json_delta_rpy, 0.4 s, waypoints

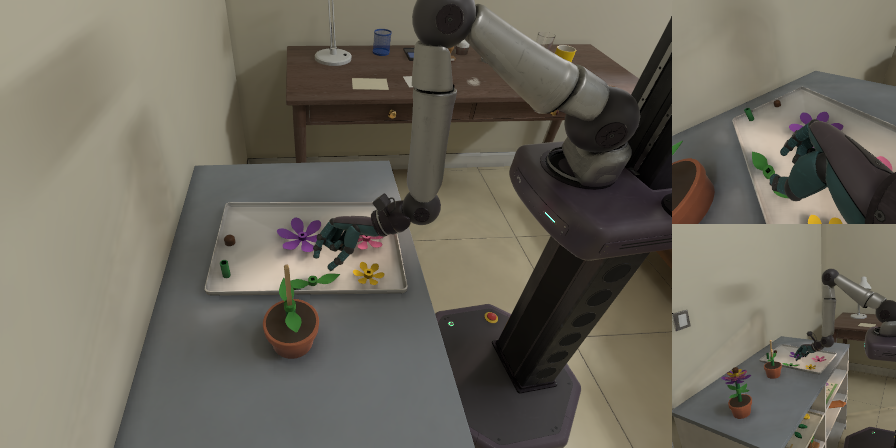R 560 -34 845, 62 39 -68, 54 -84 0, 18, tips 15 24 125, 15 70 126, 6 43 74, -10 40 66, -22 39 60. Base. Camera 672 592 1533, -15 -72 -68, -98 19 2

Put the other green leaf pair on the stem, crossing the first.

{"arm": {"position": {"x": 26.7, "y": 17.7, "z": -36.1}, "thumb": {"thumb_x": 0.1, "thumb_y": -0.7, "thumb_z": 0.0}, "index": {"index_x": -0.1, "index_y": -0.3, "index_z": -0.1}, "middle": {"middle_x": -0.1, "middle_y": 0.1, "middle_z": 0.3}, "ring": {"ring_x": -0.1, "ring_y": -0.1, "ring_z": 0.0}, "little": {"little_x": 0.3, "little_y": 0.0, "little_z": 0.0}}}
